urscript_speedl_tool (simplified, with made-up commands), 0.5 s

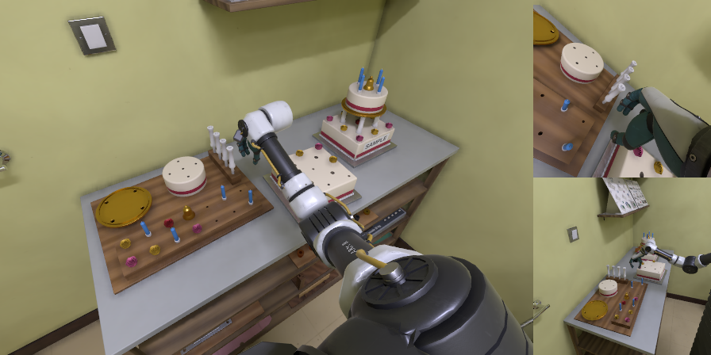R -54 541 656, 0 100 2, -61 -2 79, 39, tips 15 20 124, 24 73 125, 6 74 125, -10 40 65, -21 40 59. Base. Head -41 44. Camera 717, 0 70 72, 100 0 0

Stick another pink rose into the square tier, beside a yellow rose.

speedl(in_tool([0.216, -0.019, 0.064, 0.01, 0.01, -0.62]), a=5)
rq_move(152)
set_thumb([0.000, 0.000, 0.000])
set_index([0.000, 0.000, 0.000])
set_middle([0.000, 0.000, 0.000])
set_ring([0.000, 0.000, 0.000])
set_little([0.000, 0.000, 0.000])
set_base([0.000, 0.000, 0.000])
set_head([0.00, 0.00])
